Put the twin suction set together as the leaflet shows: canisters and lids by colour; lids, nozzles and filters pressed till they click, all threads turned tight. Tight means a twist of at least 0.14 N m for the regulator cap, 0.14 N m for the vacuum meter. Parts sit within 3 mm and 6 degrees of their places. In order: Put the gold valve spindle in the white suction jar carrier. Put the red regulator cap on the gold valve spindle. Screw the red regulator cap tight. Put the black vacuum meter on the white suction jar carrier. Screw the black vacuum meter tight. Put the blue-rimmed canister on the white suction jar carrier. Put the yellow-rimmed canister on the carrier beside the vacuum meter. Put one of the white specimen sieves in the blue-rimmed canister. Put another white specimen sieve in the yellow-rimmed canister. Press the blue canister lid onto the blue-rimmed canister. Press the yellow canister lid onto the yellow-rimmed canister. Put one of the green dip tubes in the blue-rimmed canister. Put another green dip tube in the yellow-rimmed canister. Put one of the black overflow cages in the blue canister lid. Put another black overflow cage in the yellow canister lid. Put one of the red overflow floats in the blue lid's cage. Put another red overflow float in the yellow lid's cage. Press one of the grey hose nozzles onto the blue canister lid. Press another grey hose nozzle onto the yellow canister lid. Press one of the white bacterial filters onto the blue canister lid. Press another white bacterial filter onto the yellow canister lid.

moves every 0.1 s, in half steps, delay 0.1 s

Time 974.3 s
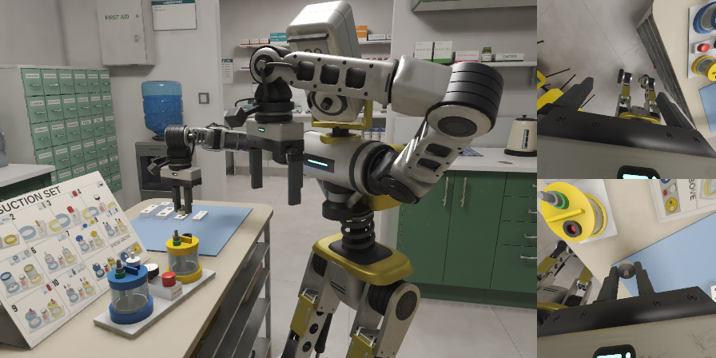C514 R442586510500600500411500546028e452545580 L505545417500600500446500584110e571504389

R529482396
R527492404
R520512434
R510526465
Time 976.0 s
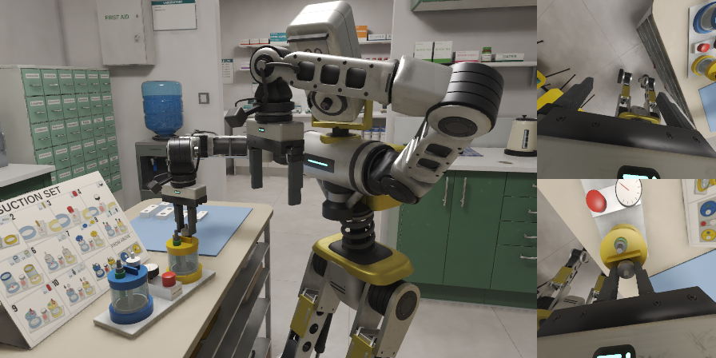C514 R448593490500600500411500546028e444548562 L505545417500600500446500584110e571504389

hold
R500510500
R500518500
R500524500
R500530500
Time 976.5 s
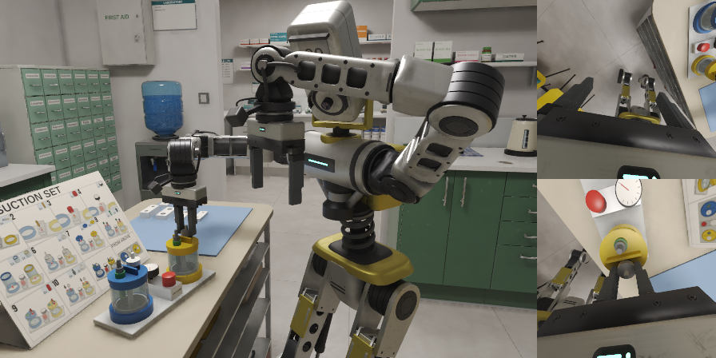C514 R448594490499600500411500546028e444548562 L506545417500600500446500584110e571504389

R500530500
hold
hold
R499514502
R499500502e499490497
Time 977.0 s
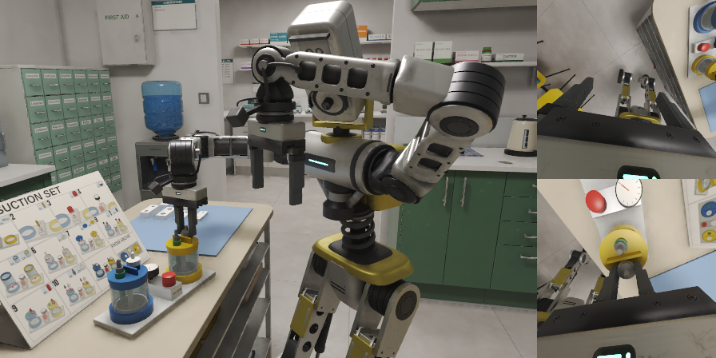C514 R448594490499600499411500546028e444548562 L506546417500600500446500584110e571504389

R499498502
R501500503503500499514
R502500501500500500500
hold
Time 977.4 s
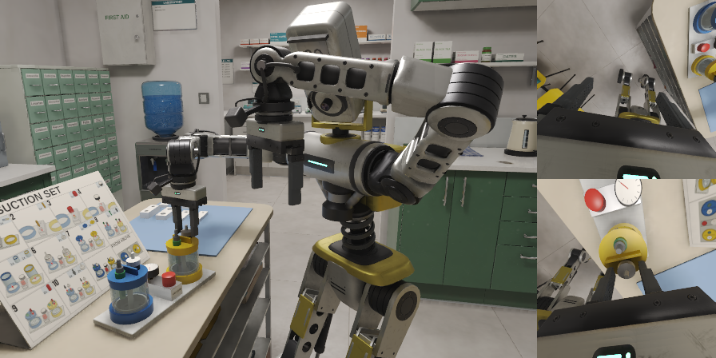C514 R448594490500600500411500546042e444547562 L505545417500600500446500584110e571504389

hold
R500494500
R500470500
R500442500
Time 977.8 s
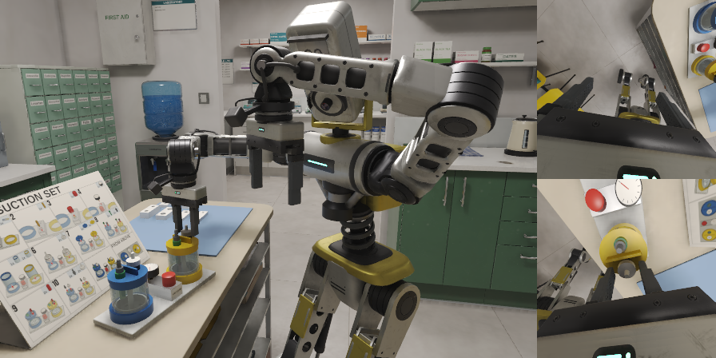C514 R448591490500600500411500546042e444546562 L505545417500600500446500584110e571504389

R508428506
R519428516500500500538
R536440528
R547454537
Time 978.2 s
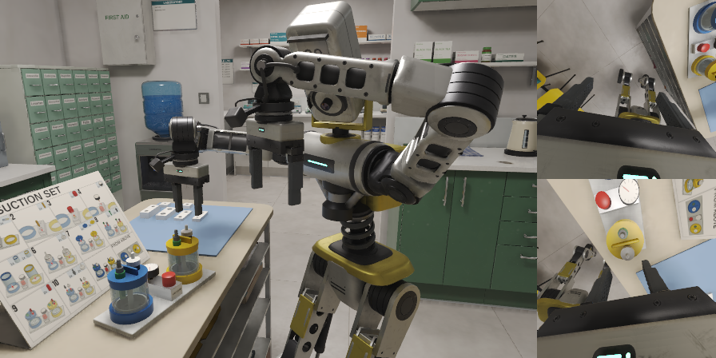C514 R454576494500600500411500546080e445540563 L505545417500600500446500584110e571504389

R545470536
R537482530
R521494516
R508500506503500499500
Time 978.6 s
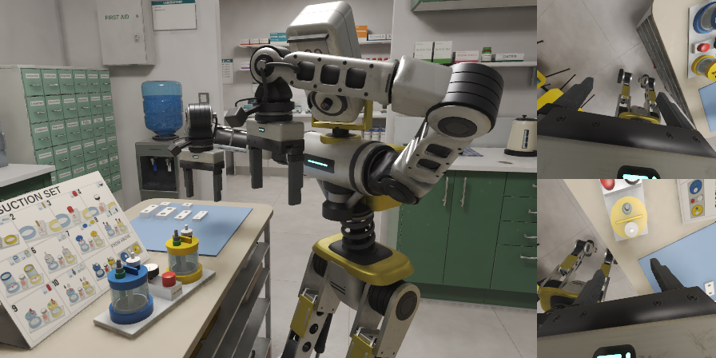C514 R460572499500600500411500546080e446538567 L505545417500600500446500584110e571504389

hold
hold
hold
hold
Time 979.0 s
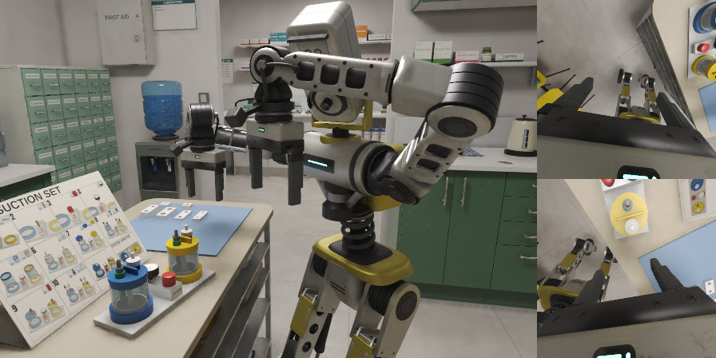C514 R460572500500600501411500546080e446538567 L505545417500600500446500584110e571504389

hold
hold
hold
hold
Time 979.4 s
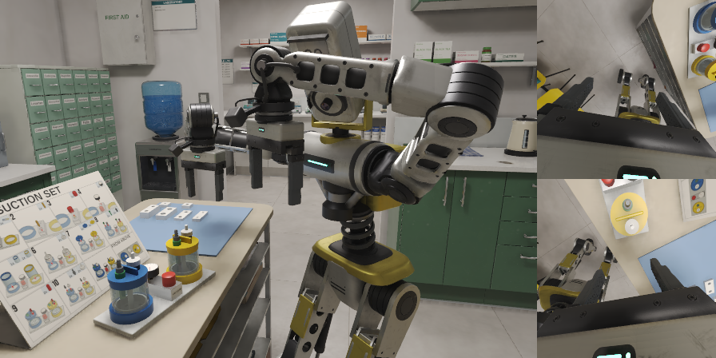C514 R460572500500600501411500546080e446538567 L505545417500600500446500584110e571504389

hold
hold
hold
hold
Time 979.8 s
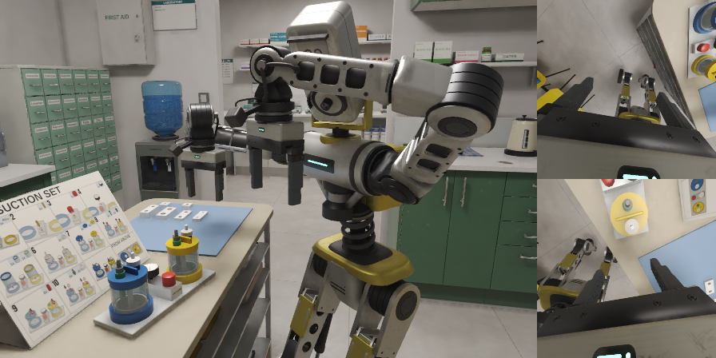C514 R460572500500600501411500546080e446538567 L505545417500600500446500584110e571504389

done
